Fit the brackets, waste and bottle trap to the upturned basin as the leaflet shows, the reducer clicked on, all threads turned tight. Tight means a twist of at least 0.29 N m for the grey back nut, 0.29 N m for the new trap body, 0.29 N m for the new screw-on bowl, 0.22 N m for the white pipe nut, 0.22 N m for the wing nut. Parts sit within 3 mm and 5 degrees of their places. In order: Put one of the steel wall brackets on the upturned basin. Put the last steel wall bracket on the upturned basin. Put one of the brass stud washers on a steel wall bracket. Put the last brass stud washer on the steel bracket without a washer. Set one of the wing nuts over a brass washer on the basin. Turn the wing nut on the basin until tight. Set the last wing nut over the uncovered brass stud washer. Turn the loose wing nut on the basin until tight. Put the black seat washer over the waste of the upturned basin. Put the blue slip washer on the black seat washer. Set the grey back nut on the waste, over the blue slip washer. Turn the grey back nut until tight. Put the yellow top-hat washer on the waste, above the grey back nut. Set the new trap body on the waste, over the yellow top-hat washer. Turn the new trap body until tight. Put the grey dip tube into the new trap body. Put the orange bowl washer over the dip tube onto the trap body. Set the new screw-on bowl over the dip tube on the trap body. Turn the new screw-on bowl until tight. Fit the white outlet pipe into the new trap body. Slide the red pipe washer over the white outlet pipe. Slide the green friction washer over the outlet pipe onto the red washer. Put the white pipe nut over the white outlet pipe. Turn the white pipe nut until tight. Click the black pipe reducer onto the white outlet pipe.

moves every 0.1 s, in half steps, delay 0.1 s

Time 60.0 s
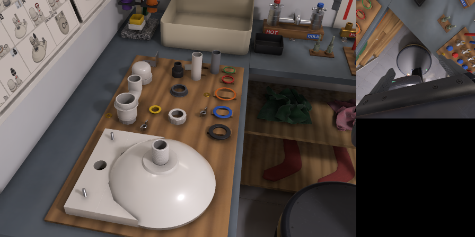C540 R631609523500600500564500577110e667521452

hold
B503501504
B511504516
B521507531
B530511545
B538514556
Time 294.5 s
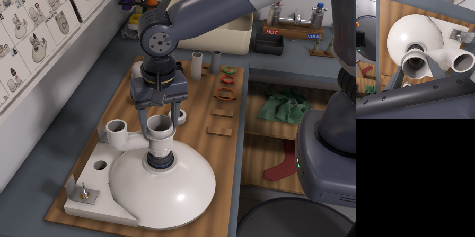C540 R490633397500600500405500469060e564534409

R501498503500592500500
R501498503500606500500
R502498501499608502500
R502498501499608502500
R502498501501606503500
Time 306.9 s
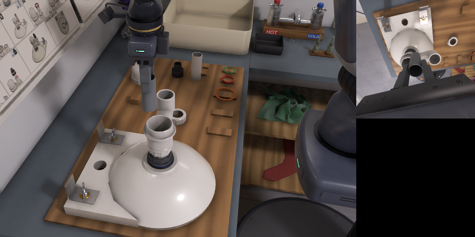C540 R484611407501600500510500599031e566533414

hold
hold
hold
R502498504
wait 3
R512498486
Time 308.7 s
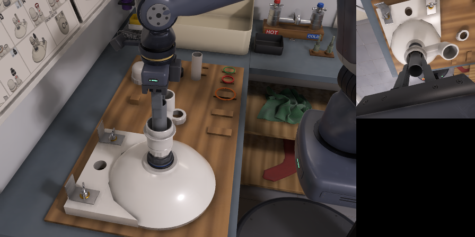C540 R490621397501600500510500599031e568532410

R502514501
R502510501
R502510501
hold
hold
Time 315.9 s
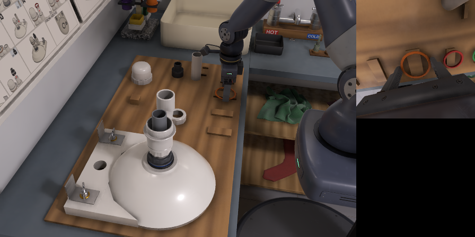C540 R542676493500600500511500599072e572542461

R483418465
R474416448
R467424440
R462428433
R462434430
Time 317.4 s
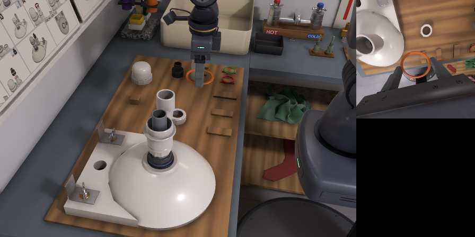C540 R513626440500600500510500599072e585525423

R452460415
R452464415
R453466413499500502500
R453472413
R454480419
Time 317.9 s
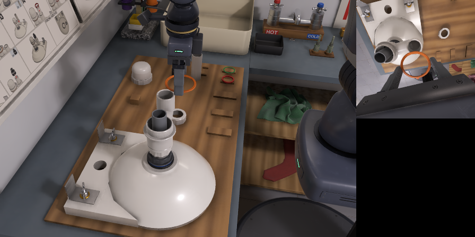C540 R499615413500600500510500599072e578527415

R458488428
R467500445
R481514461
R490526481
R498528496
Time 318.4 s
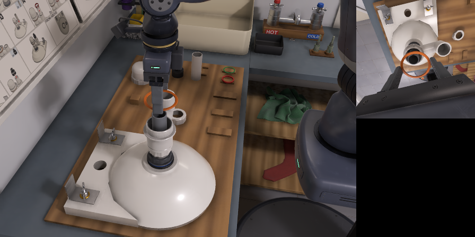C540 R490615397500600500510500599071e570531410

R502518501
hold
hold
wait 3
R502500504
hold
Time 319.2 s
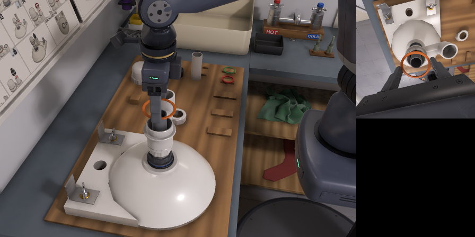C540 R490619397500600500510500599071e569531410

R502498504
hold
hold
R502516501
R502534501
R502538501
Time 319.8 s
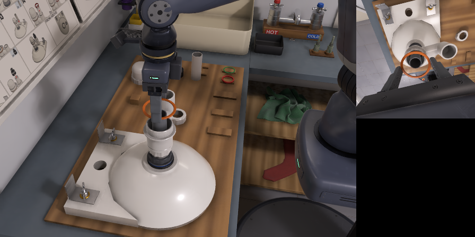C540 R490621398500600500510500599071e568532410

R502534501
R502524501
R502514501
R502510501
R502510501
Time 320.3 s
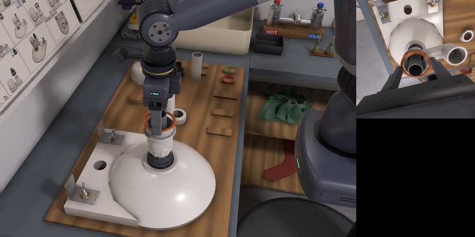C540 R490628398500600500510500599071e566533410

R502506501
hold
hold
R502512501
R502524501
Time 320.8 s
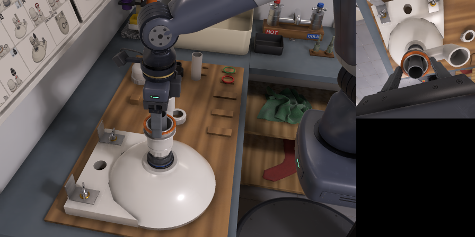C540 R490631397500600500510500599071e565534410

R502518501
hold
hold
R502498501500500500510
hold
hold
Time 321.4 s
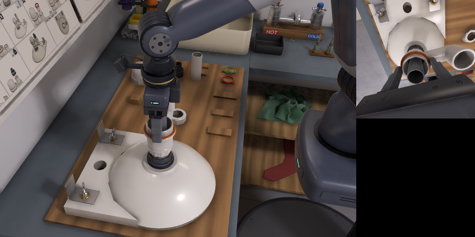C540 R490633397500600500510500599075e564534409

hold
hold
hold
R503474502
R502450504
R498434515
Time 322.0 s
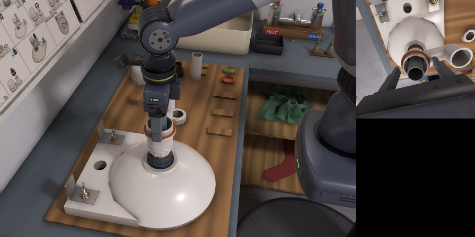C540 R490628398500600500510500599081e566533410

R497432530
R492444555
R488460578
R483480594
R482496600
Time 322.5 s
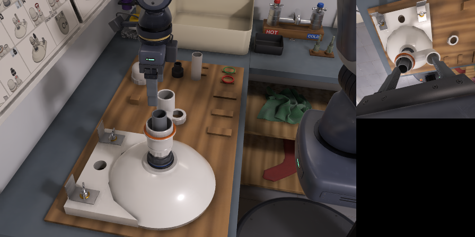C540 R487615411500600500510500599081e569531414

R482508605
R483516607
R483522603
R483528603502500501503
R482532600
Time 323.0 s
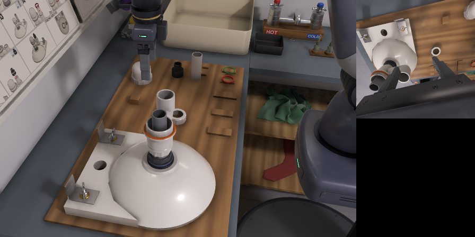C540 R481620442500600500510500599084e561537427

R483532599
R483536599
R483538599
R484542597
R483544594
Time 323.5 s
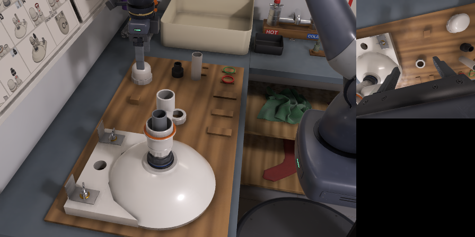C540 R476630467500600500510500599084e553544437

R483546594
R484548592
R485550591
R485552588
R485556588500502500500
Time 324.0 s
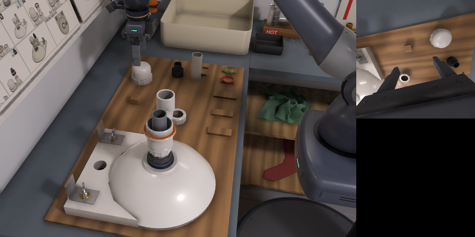C540 R471643492500600500510500599084e544561452

R487558580
R490560566
R493554544
R496544523
R498536508
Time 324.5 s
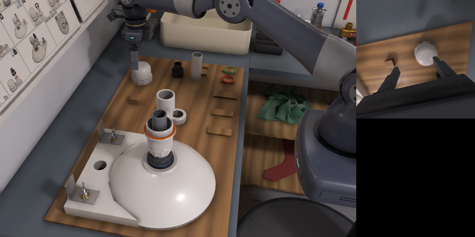C540 R467660509500600499511501599084e538586465

R500520500
hold
hold
hold
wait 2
R502498497
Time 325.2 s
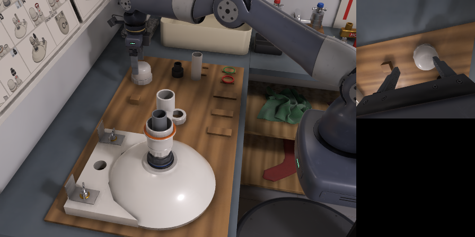C540 R467663510500600500511500599084e537588465

hold
hold
hold
B499496500
B498486500
B496477500
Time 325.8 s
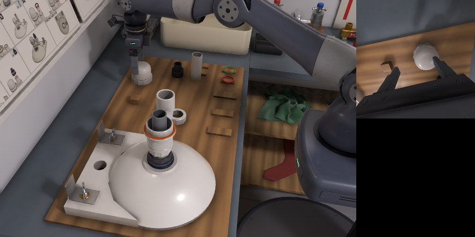C540 R468663511500600500511500599084e538587467

B496478500
B498489500
hold
hold
hold
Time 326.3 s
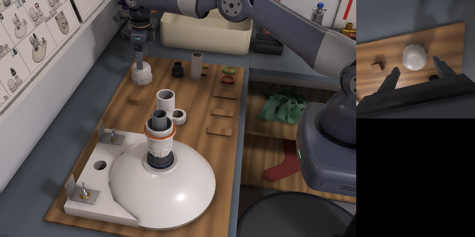C540 R470663517500600500511500599084e540587472

hold
hold
hold
R496512500
R493528501
R496542500
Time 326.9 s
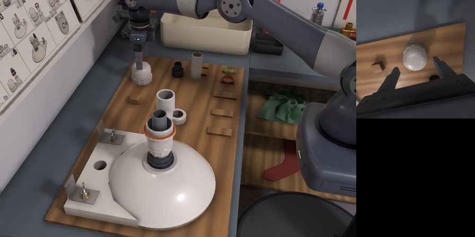C540 R469665517500600500511500599084e540591473

R498546499
R501542498
R501530498
R503518499
hold
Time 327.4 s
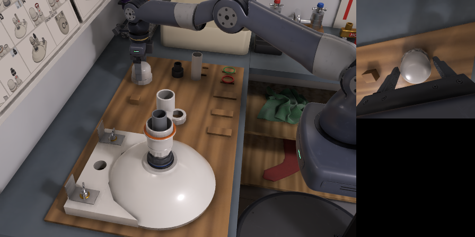C540 R469676517500600500511500599084e539596473

R503500499
R501500498500500500475
hold
hold
hold
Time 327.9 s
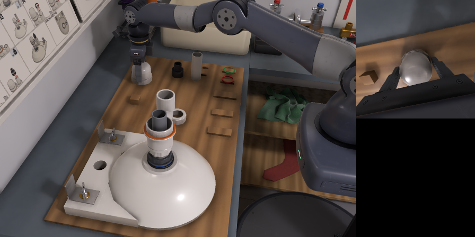C540 R469676517500600500511500599069e538597473

hold
hold
R502498501500500500492
hold
hold
hold
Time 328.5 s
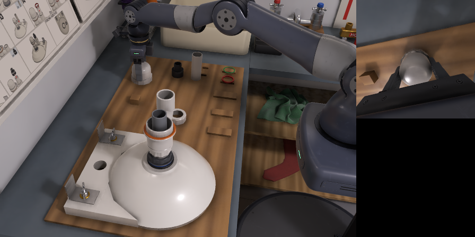C540 R469676517500600500511500599066e538597473

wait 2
R504476493
R504452484500496500500
R508430465502482501500
R513424448500468500500
R517420434500458500500
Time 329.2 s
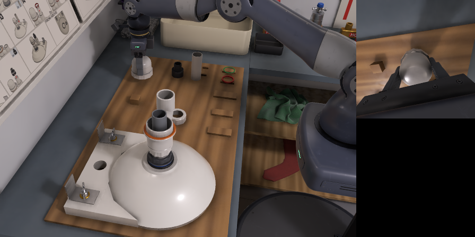C540 R470666512500600500502500600066e540586471

R519426426498452499500
R520430420500448500500
R521436418500448500500
R521440415498446499500
R520440412498444499500
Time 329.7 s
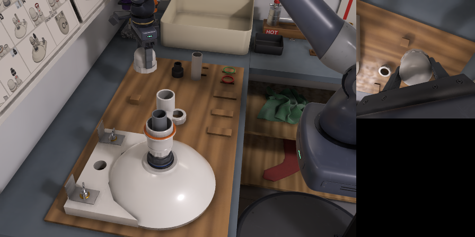C540 R475647491499600500457500590066e547561458

R522444413500444500500
R522446413500442500500
R522448413499442497500
R520450412499442497500
R521452411500442500500
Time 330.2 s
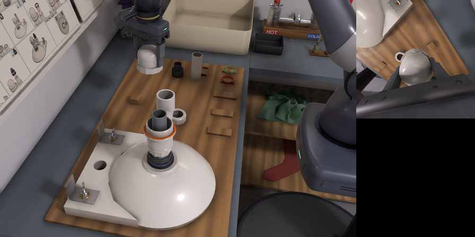C540 R481631465500600500413500550066e557543442

R522452409500442500500
R524454410500442500500
R523456407498440499500
R523456407498438499500
R523458407500438500504
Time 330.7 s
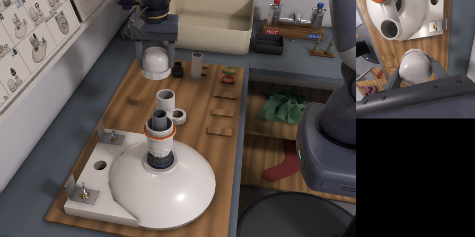C540 R487620442500600500400500501066e566535432

R523462407500440500500
R523464407498440499500
R522466404498438499500
R521468406498438499500
R522472404500436500500
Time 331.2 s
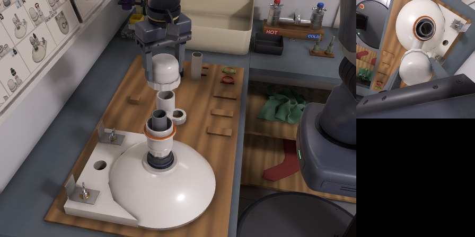C540 R493610416500600500417500445066e574530423

R524478405499436502500
R522486409498440499500
R519496419498448499500
R515512437498468499500
R512524459
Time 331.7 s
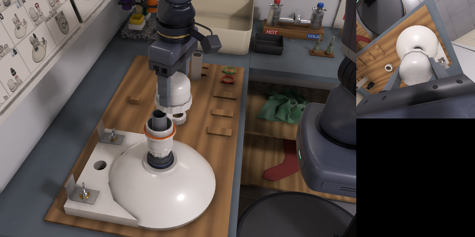C540 R499608390500600500458500409066e578529414

R506532481
R502530497
R501518503499500502500
hold
hold
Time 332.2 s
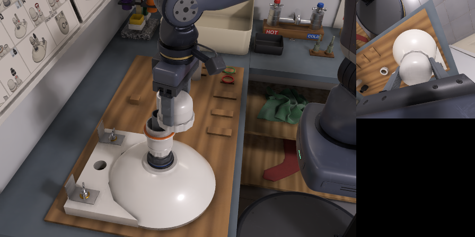C540 R499614388500600500459500409066e577530413

hold
hold
R502500504
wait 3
R487498518
R472498533
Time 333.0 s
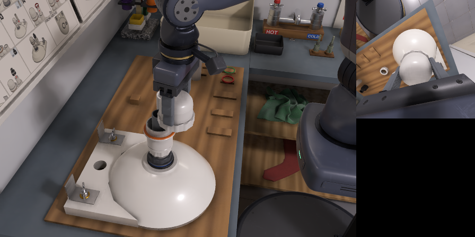C540 R498614389500600500459500409066e576530413

R467500539
R468502537
R477512528
R487524518
R495534509
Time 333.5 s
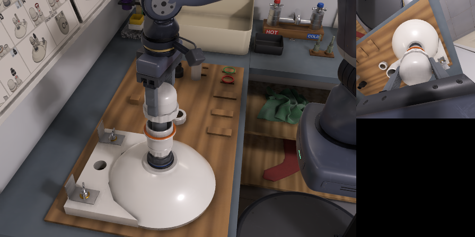C540 R491616397500600499459500409066e571532415

R498538503
R502528501
R503518502
hold
R502500501
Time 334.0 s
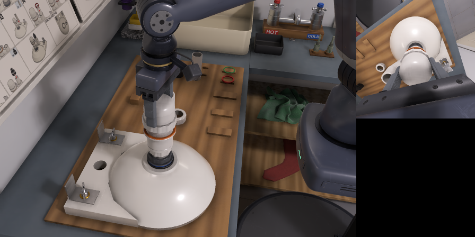C540 R490624398500600500459500409066e568534415

hold
hold
R503502502
R503508502
R502508501
R502506501
